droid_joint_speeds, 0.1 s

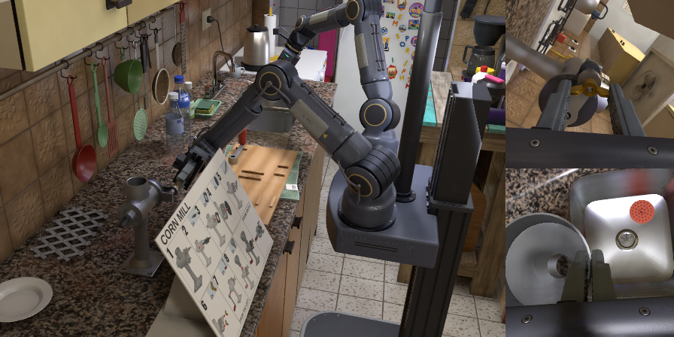R joints 15 17 -33 82 25 53 -59, 477 -526 209, 50 7 -86, 1 -100 -8, 4. L joints -26 63 -28 83 -78 94 -103, 538 331 175, 0 100 0, -47 0 88, 37. Torso joints 550. Base. Camera 68 1459 853, 21 -86 -46, -97 -25 3

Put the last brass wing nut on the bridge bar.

[0.00, 0.00, 0.00, 0.00, 0.00, 0.00, 0.00, 1.00, 0.03, 0.04, 0.02, -0.07, 0.00, 0.08, -0.81, 0.78, 0.000, 0.000, 0.000, 0.00]
